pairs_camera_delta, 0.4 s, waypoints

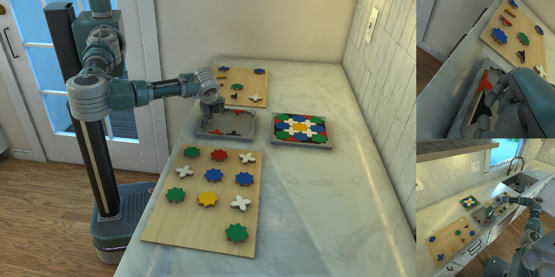R 1 -62 1108, 2 82 57, 20 -56 81, 4, tips 18 33 106, 18 59 108, 7 45 63, -11 42 56, -22 42 51. Base. Camera 610, -1 -82 -57

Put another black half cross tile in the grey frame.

position x=+1 y=+3 z=+2 rotation rx=+0.1 ry=+0.0 rz=+0.0 grip=-4 thumb thumb_x=+0 thumb_y=+5 thumb_z=-3 index index_x=+1 index_y=-7 index_z=-3 ring ring_x=+0 ring_y=+0 ring_z=+0 little little_x=+0 little_y=+0 little_z=+0 | base forward=+0 left=+0 turn_left=+0.0
